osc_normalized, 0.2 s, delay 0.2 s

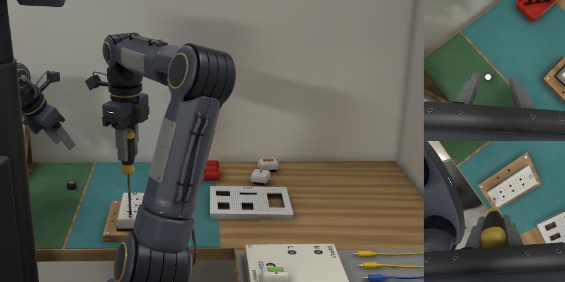R 352 -18 204, 0 1 -100, 99 -12 0, 29. L 509 239 143, 49 -25 -84, -45 -89 0, 50. Base. Camera -839 -609 726, 89 30 -35, 32 -95 0

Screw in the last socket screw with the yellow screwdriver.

[-0.002, -0.001, 0.044, 0.002, 0.001, 0.030, 1.00, 0.000, 0.000, 0.000, 0.000, 0.000, 0.000, 0.09, 0.000, 0.000, 0.000]
